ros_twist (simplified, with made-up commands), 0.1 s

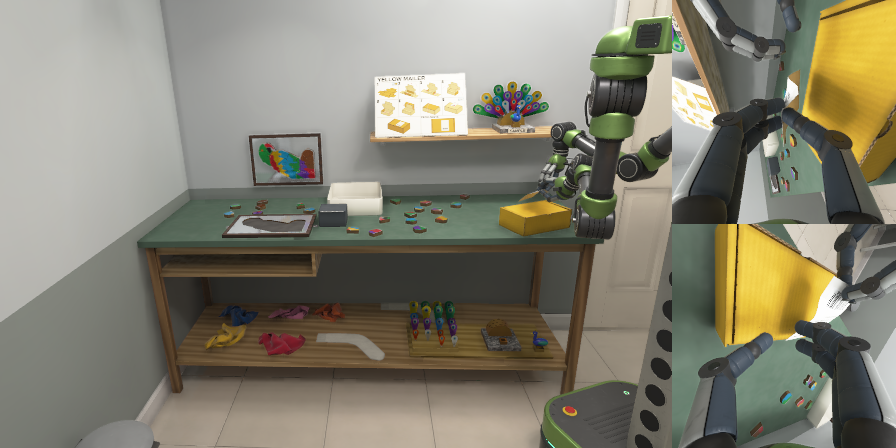R 636 -97 154, -18 58 -79, -29 74 61, 24, tips 0 -21 145, 12 20 147, -12 20 147. L 563 -16 165, 95 0 -31, -31 0 -95, 0, tips 0 6 145, 12 -8 146, -12 -7 147. Base. Camera -908 1336 703, 90 -29 -33, -32 -95 -4

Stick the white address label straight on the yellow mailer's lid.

right_twist: {linear: {x: 0.000, y: 0.000, z: 0.000}, angular: {x: 0.00, y: 0.00, z: 0.00}}
right_gripper: {position: 0.024}
right_thumb: {thumb_x: 0.000, thumb_y: 0.000, thumb_z: 0.000}
right_index: {index_x: 0.000, index_y: 0.000, index_z: 0.000}
right_middle: {middle_x: 0.000, middle_y: 0.000, middle_z: 0.000}
left_twist: {linear: {x: 0.000, y: 0.000, z: 0.000}, angular: {x: 0.00, y: 0.00, z: 0.00}}
left_gripper: {position: 0.000}
left_thumb: {thumb_x: 0.000, thumb_y: 0.000, thumb_z: 0.000}
left_index: {index_x: 0.000, index_y: 0.000, index_z: 0.000}
left_middle: {middle_x: 0.000, middle_y: 0.000, middle_z: 0.000}
cmd_vel: {linear: {x: -0.037, y: -0.078}, angular: {z: 0.00}}
